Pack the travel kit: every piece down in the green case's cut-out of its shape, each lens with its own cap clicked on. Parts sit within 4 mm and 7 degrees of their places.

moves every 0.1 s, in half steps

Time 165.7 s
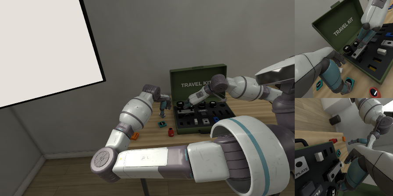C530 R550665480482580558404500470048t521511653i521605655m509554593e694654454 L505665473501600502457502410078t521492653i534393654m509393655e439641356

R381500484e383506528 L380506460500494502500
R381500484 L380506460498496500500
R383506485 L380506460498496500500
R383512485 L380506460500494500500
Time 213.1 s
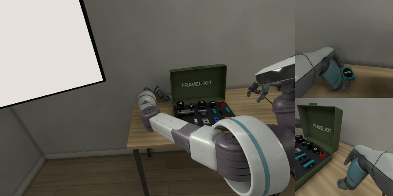C530 R667670492458590489474500596040t522516653i521599655m509554593e771625384 L515694571570571510514500401038t522482653i521402654m508446593e487641428

hold
Lt500497500i500504500
L500504500t500495500i500505500
hold
Lt499496500i500505500
Lt499496500i500505500
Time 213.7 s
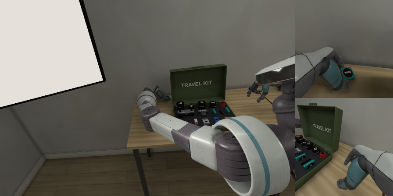C530 R667670492458590489474500596040t522516653i521599655m509554593e771625384 L515695571570571510514500401032t522478653i521406655m508446593e487642428

hold
Lt499500500i500501500
Lt500493499i501507499m500500499
Lt500486498i502514498m500501496
Lt500481496i502519496
L500502500m500500496
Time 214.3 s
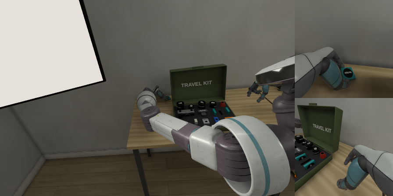C530 R667670492458590489474500596040t522516653i521599655m509554593e771625384 L515695571570571510514500401028t523476653i522409655m508447590e487642428

L500494500t500480496i502519496m500500496
L500482500m500500496
L500458500m500500496
L500438500m500500496
